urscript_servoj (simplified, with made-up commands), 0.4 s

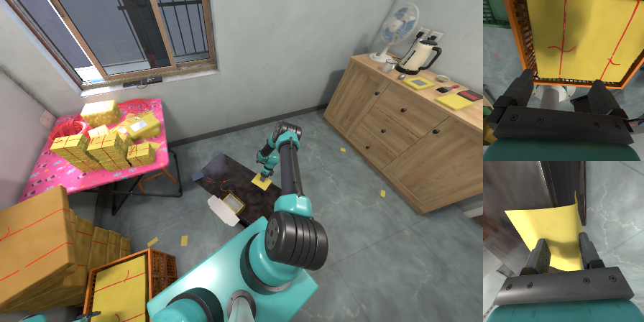R joints 44 78 75 -7 33 -54, 439 -541 422, -12 37 -92, 28 -88 -38, 51. L joints 56 49 121 58 -13 -46, 227 528 606, 0 0 -100, 93 -36 0, 94. Camera 30 -42 1492, 48 -34 -81, -58 -82 0
right: servoj([0.7610, 1.3601, 1.3159, -0.1172, 0.5745, -0.9473])
right: rq_move(118)
left: servoj([0.9753, 0.8548, 2.1157, 1.0125, -0.2286, -0.8018])
left: rq_move(0)

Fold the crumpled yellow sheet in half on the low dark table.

right: servoj([0.7918, 1.4588, 1.0581, 0.0515, 0.9299, -1.1083])
right: rq_move(142)
left: servoj([0.9743, 0.8546, 2.1162, 1.0127, -0.2293, -0.8012])
